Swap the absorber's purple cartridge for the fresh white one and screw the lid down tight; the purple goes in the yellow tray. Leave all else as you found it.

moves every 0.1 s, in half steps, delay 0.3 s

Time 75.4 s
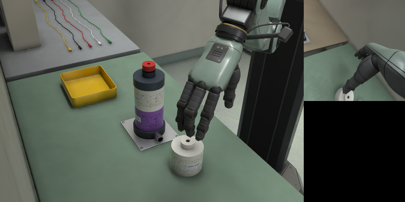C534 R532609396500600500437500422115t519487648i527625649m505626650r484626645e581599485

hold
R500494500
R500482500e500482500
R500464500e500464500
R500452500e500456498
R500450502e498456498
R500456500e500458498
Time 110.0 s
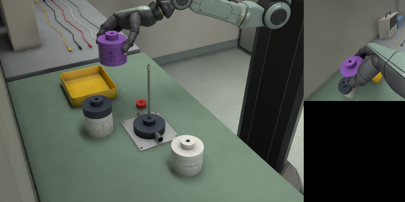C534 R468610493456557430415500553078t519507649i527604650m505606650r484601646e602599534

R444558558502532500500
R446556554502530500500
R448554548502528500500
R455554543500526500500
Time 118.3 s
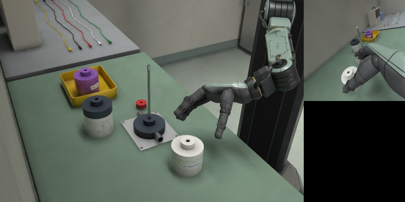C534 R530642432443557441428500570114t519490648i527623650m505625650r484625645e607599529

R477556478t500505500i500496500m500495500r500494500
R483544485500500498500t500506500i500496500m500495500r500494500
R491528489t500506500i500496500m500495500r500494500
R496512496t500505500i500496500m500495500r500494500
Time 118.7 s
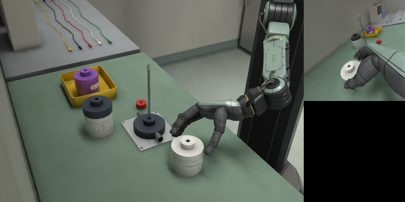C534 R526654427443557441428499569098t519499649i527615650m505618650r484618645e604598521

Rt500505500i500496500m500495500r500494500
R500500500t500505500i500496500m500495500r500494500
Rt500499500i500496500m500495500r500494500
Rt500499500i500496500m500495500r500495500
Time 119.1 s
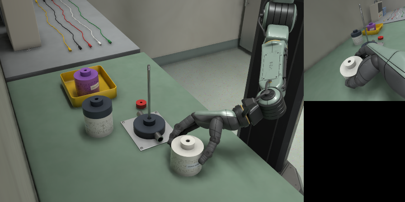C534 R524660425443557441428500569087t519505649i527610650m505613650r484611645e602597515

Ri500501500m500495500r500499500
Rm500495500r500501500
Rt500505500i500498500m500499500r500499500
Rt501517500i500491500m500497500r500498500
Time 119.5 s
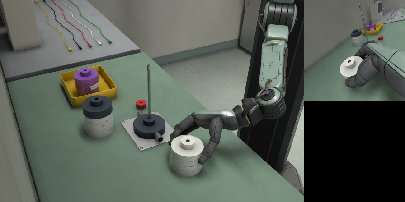C534 R523660425443557441428500569082t519505649i527606650m505606650r484604645e602597515

Rt501528498i500485499m500494499r500496500
Rt501530498i500485500m500491499r500496500
Rt501530497i500483499m500489499r500495500
hold
Rt501530497
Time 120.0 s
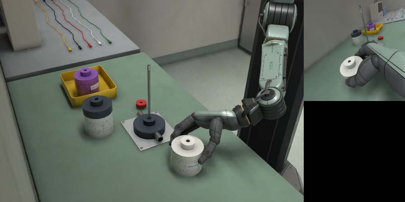C534 R524660425443557441428500569077t520508649i527604650m505605650r484603645e602597515

hold
R498500500
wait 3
R500486500
R500470502500498500500
R498442502500494500500
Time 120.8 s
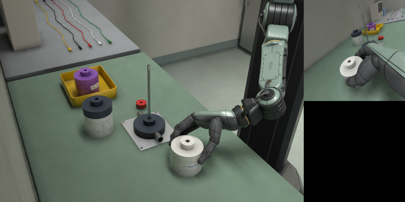C534 R523660425443557441428500569077t520508649i527604650m505604650r484603645e602597515

R498418506500492500500
R495402508498490502500
R493398512498490502500
R489394515500488502500
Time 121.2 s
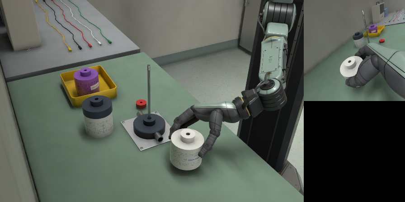C534 R523654425445558440426500568077t519508649i527604650m505604650r484603645e603598519

R485392519500484502500
R480394527498482502500
R473396536498480502500
R467404546500478500500
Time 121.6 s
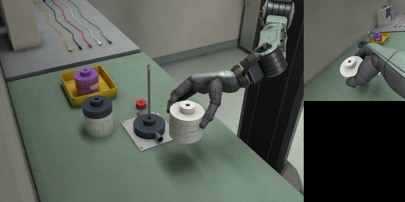C534 R521629428451558435420500560077t519508649i527604650m505604650r484603645e606599528

R460412553500476500500
R460428555498476502500
R460444555498478504500
R462456555500480502500
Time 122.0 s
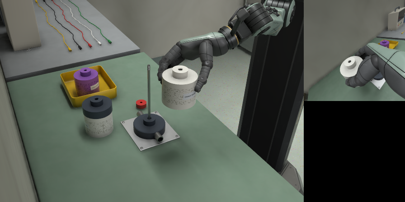C534 R516607436463558428411501546077t519508649i527604650m505604650r484603645e609599535

R462464553500480502500
R460468551500480502500
R460474553500480500500
R460484553500480500500
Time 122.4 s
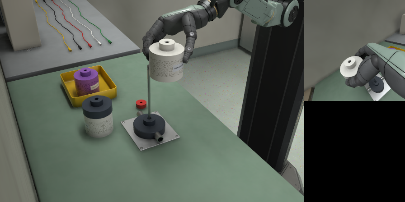C534 R507595448476558422404501529077t519508649i527604650m505604650r484603645e611599538

R462496551500480502500
R473514540500484502500
R484528525500492500500
R493524510
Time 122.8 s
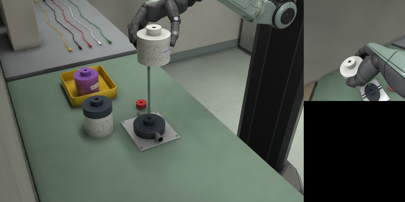C534 R499591460489557419401500513077t519508649i527604650m505604650r484603645e608599535

R500512502
R502502498500500500500
hold
hold
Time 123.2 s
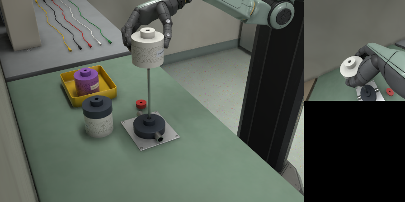C534 R496596464494557418400500508077t519508649i527604650m505604650r484603645e606599534

hold
R502512502502500500500
R502528502504498498500
R500534502
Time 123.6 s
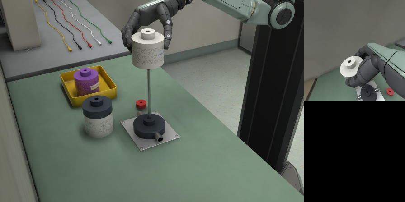C534 R496596464494557418400500507077t519508649i527604650m505604650r484603645e606599534

R500534502
R500534502
R502538500
R502554500t503531497i499484500
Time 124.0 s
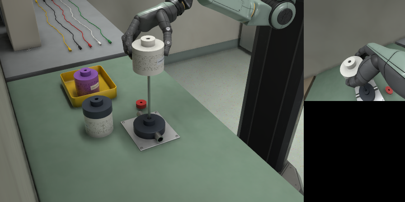C534 R496603464495559419400501506077t519508649i527604650m505604650r484603645e607599535

R500570500
R500582502
R500586502
R500590500
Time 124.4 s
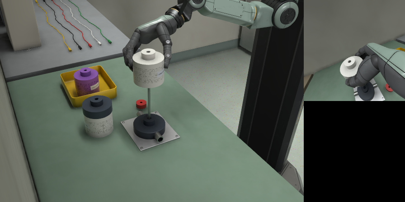C534 R496614464495559419400501506077t519508649i527604650m505604650r484603645e610599535

R500586500
R500582500
R500572500502502500500
R500556500
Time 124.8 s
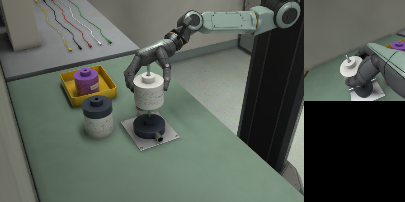C534 R496633464495558419400501506077t520508649i526604650m504604650r484602645e611599536

R500538502
R500526502
R500518500
R500510500
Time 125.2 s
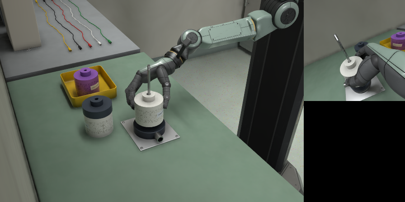C534 R496648464495559419400501507077t520508649i526604650m504604650r484602645e610599535

hold
hold
hold
R500502500t500516500i500492500m501495500r500498500
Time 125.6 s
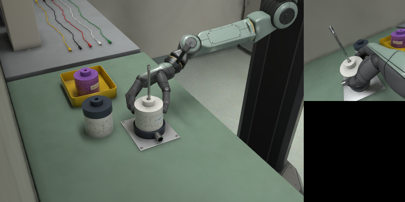C534 R496652465494559419400500507077t520508649i527604650m504604650r484602645e609599535

R500504500t500501500i499500500m500499500r499500500
Rt500499500i500501500m500501500r500501500
hold
Rt500501500i500501500m500501500r500502500
R500498502t499500500i500501500m500502500r500502500
R501488512t500496500i500505500m500506500r500505500
R500474526t499491500i500509500m500509500r500511500
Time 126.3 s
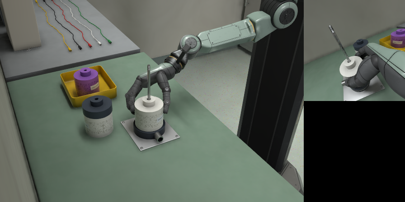C534 R496652465494559419400500507081t520505649i527606650m505605650r483603645e609599535

R493456546t500489500i500512500m500510500r500513500
R482442559t500489500i500510500m500510500r500512500
R460444561t500491499i500507500m500510500r501511500
R436452556498498500500t500494499i500506499m500508500r501508500
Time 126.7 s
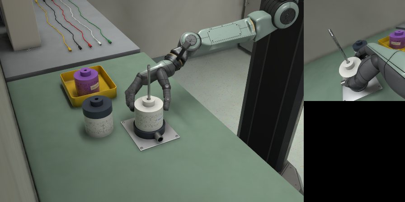C534 R496650466495559420400501507087t520503649i527609650m505609650r483607645e610599535

R417466544m500505499r500505500
R403478533
R398486523
R401492511
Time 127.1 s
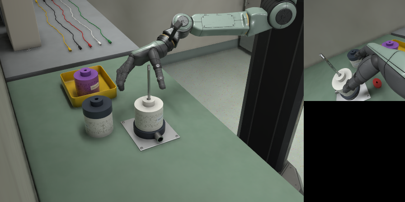C534 R490638479495559419400501507114t519489648i527622650m505623651r484623646e606599535

R414498496500502502500
R433500479
R460504465
R483506461
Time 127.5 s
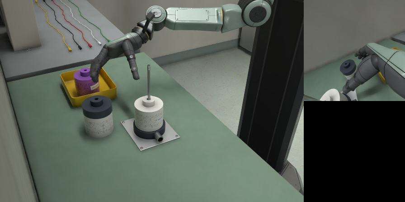C534 R466634486496558419400501506115t519487648i527625649m505626650r484626646e584596535

R498504472
R503502490
R502502498
hold
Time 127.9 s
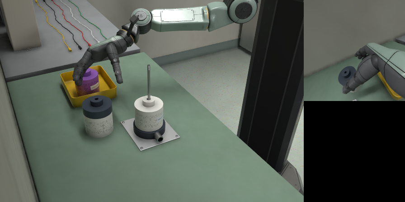C534 R456634481495558418400500506115t519487648i527625649m505626650r484626646e574593533

R500500498
hold
hold
hold
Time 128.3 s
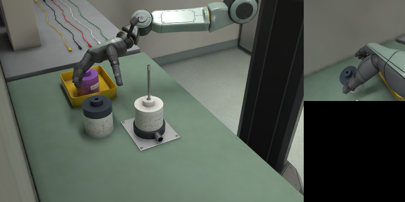C534 R456635478495558419400500507115t519487648i527625649m505626650r484626646e574593532

hold
hold
R500516494t500505501i500495501m501498500r500499500
R501534486498500500500t500509501i500492501m501494500r500495500
R500554476i500492501m500494500
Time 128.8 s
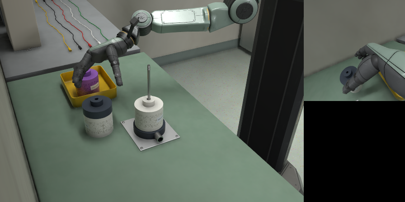C534 R456635478495558419400500507115t519487648i527625649m505626650r484626646e574593532

R498570470t500505500i500495500m500494500r500495500
R498576466t500505500i500495500m500494500r500495500
R500574468t500505500i500495500m500494500r500495500
R500558474t500505500i500495500m500494500r500495500
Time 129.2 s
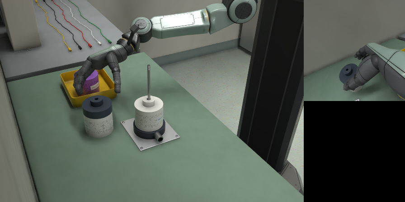C534 R456642475495557418400500506105t520495649i527617650m505621649r484622645e572593531

R499538482t500505500i501495500m500494500r500495500
R499518492t500505500i501495500m500495500r500495500
R500506498t500505500i500495500m500495500r500495500
Rt500505500i500495500m500495500r500495500
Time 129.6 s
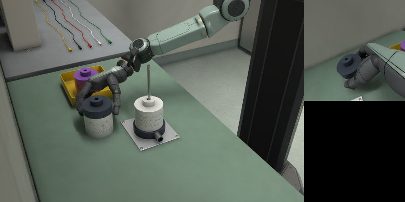C534 R455657468495557418400500506092t520501649i527611650m505614649r484616645e564589528

Rt499500500i500495500m500495500r500495500
Rt500504500i500498500m500499500r500494500
Rt500515500i500492500m500497500r500493500
Rt501527499i499487500m500494500
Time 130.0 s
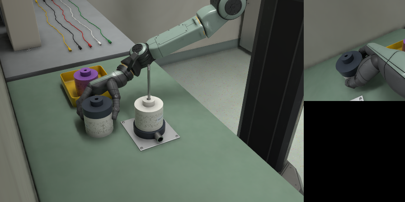C534 R455660467495557418400500507082t520506649i527606650m505608649r484610645e562588527

Rt501530498i499484500m500492500
Rt501530497i499482499m500490499
Rr500496500
Ri500482499
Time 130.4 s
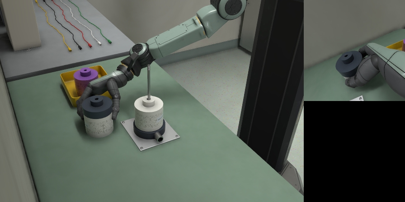C534 R455660467495557418400500507080t520507649i527605650m505607650r484603645e562588527

Rr500496500
R500498500
R500488500
R500474500
R500446500
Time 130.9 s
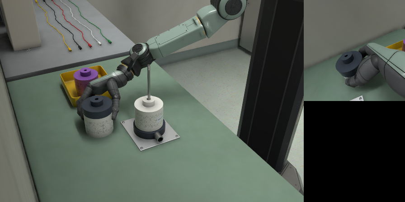C534 R455660467495557418400500507078t520508649i527604650m505606650r484601645e562588527

R502420502
R506406502
R508402501
R510398499
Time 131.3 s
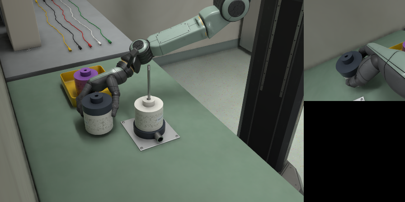C534 R455654467495557418400500507078t518508649i527604650m505607650r484601645e566590528

R516396497t504530497
R524394498
R530394498
R540398499
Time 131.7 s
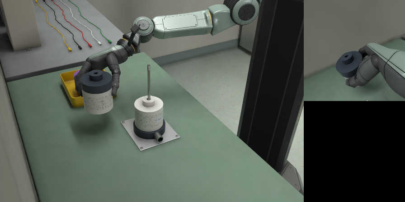C534 R457634467494558419400500507078t518508649i527604650m505607650r484601645e575594529

R548404497
R560414496
R573422495
R583434494
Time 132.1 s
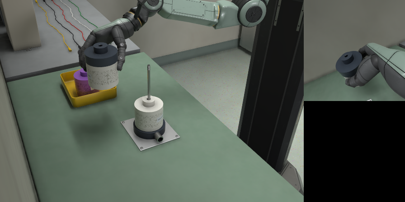C534 R464612467494558419400500508078t519508649i527604650m505606650r484601646e581596530

R587446494
R581466494
R573484493
R552508496
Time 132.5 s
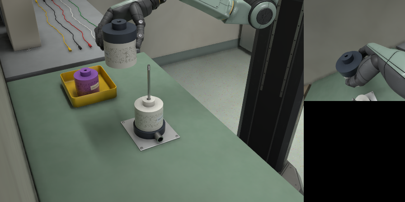C534 R477597466494558419400500508078t520508649i527604650m505606650r484601646e591598531

R530528496
R512528499
R504512500
R500502500
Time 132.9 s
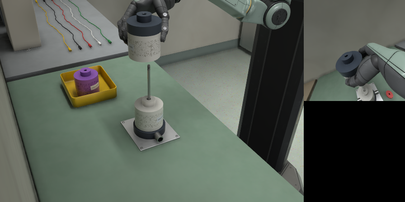C534 R493591465494558419400500508078t520508649i527604650m505606650r484601646e603599533

hold
hold
hold
R502498502
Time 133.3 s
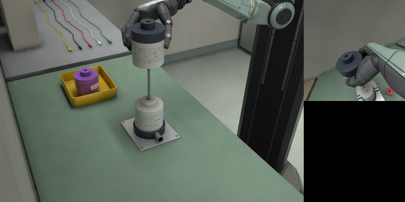C534 R496596465495557418400500507078t520508649i527604650m505606650r484601646e606599534

R502502502
R502514502
R502528502
R502534502
R502534502
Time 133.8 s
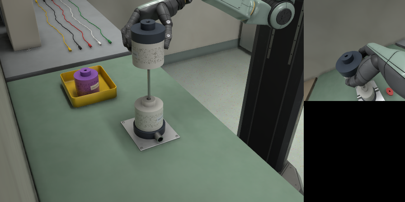C534 R496597465495557418400500507078t520508649i527604650m505606650r484601646e606599534

R502536502
R502542502502500500500
R500558502
R500572500
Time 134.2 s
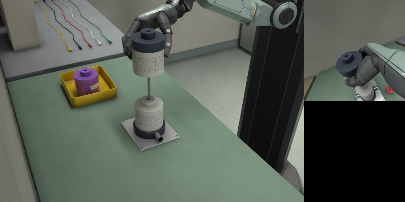C534 R496604465495557418400500507078t520508649i527604650m505606650r484601646e609599535

R502578500
R502572502
R500554502
R500536502
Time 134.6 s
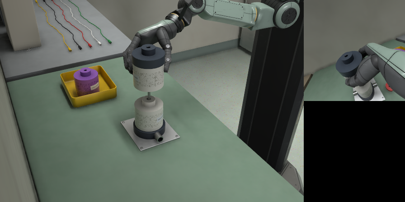C534 R496617465495558419400500506078t520508649i527604650m505606650r484601646e611599536

R500522502
R502516502
R500506500
hold
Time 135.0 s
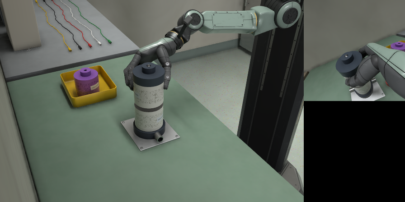C534 R496630465495558419400500506078t520508649i527604650m505606650r484600646e612599536

hold
hold
hold
hold
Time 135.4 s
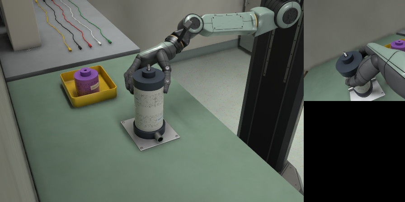C534 R496633465495558419400500507078t520508649i527604650m505606650r484600646e612599536

R502496500
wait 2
Rt501527497i500484499m501492499
R500502500t501512500i500493500m500496500r500499500
Rt501500500i500501500m499500500r500501500
Rt501500500m500501500
Rt500499500i500501500m500501500r500501500
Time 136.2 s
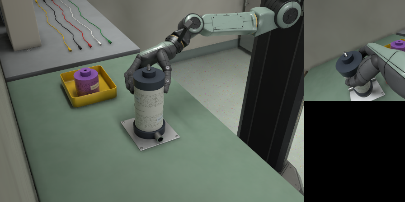C534 R496633465495558419400500507078t520508649i527604650m505606650r484600646e612599536

R502498500i500501500m500501500r500501500
R502488500504498500500t500499500i500502500m500502500r500503500
R500478502510498499500t500495500i500506500m500506500r500507500
R498476506518496499500t500492500i500510500m501509500r500513500
R497480512526494500500t500491500i500509500r500513500
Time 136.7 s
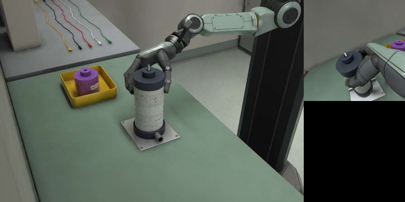C534 R496633465495558419400500507083t519505649i527606650m505608650r484602645e612599536

R495492520530494498500t500495500i500504500m500503500
R490506525532494498500
R490516531532494500500
R490522533534494500500
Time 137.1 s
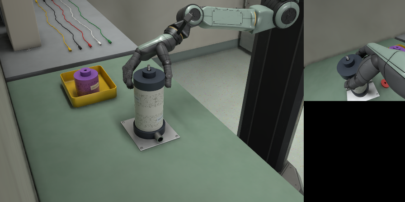C534 R496629466497566425400500504097t519499649i527615650m505616650r483612646e610599535

R490528533534494500500
R492532533532494502500
R492534533530494502500
R492532530528496502500
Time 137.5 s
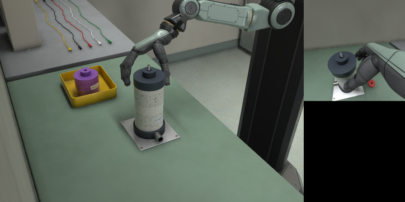C534 R494632474500584446400500499102t519496649i527617650m505617650r483618646e605599534

R494526522520498501500
R495516516512498501500
R497508508508498501500
hold
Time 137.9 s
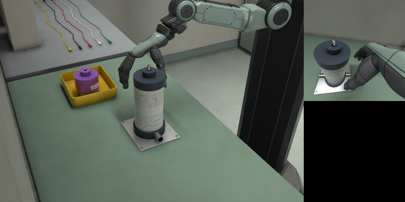C534 R492640482501594466400500495102t519496649i527617650m505617650r483618646e603599533

hold
hold
R500506506504500500500t500503500i500496500m500496500r500497500
R497514514508498501500t500506500i500493500m500493500r500493500
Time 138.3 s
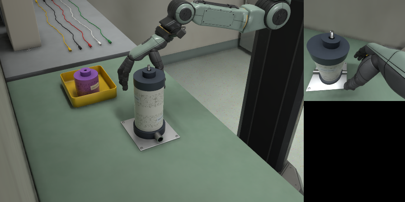C534 R492642485501596473400500494102t519496649i527617650m505617650r483618646e602599533

R495524520514498501500t500509500i500491500m500490500r500490500
R492530528522496502500t500510500i500490500m500490500r500490500
R492534531524496502500t500511500i500490500m500490500r500490500
R492534531524496504500t500503500i500495500m500495500r500495500
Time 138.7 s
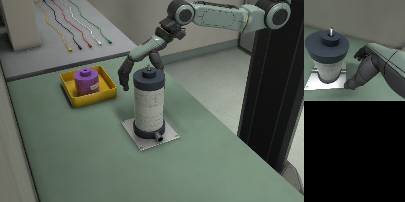C534 R492644486501597475400500494098t519498649i527614650m505615650r483616646e602599533

R494530526520496503500t500503500i500496500m500496500r500496500
R497520518514498501500t500499500i500499500m500499500
R497510510508498501500t500507500i500496500m500498500
R498504504t500499500i500499500m500499500
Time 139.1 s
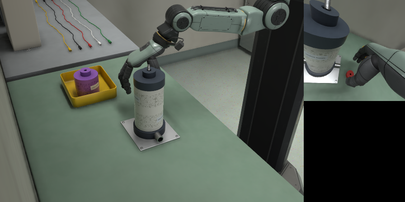C534 R490652493500600492400500490072t519510649i527601650m505602650r484602646e601599532

R500502502502500500500t500499500
Rt500499500
hold
Rt500502500i500501500
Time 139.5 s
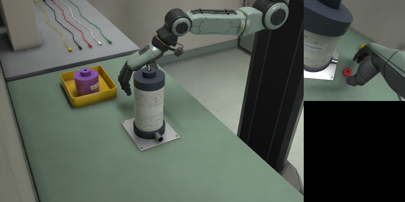C534 R489655496500600499401500489068t520513649i527599650m505600650r484601646e600599532

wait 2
R498516500t500502500i500496500m500496500r500497500
R498534500t500504500i500495500m500495500r500495500
R498544500i500495500m500495500r500495500
R500548500t500504500i500495500m500495500r500495500
